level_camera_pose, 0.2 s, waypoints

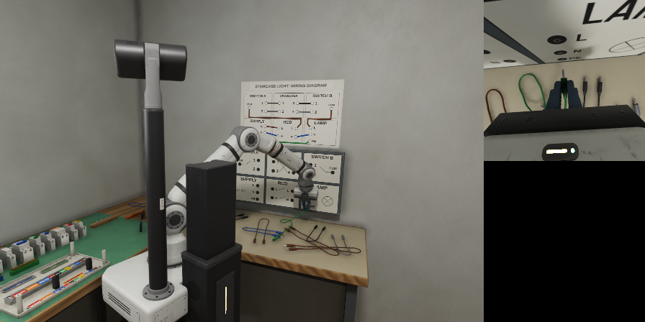R 336 456 1382, 16 91 39, 93 0 -38, 11. Base. Camera 556, 0 16 99, 100 -2 0
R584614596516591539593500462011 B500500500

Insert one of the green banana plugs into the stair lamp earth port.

R584614597516591539593500462000
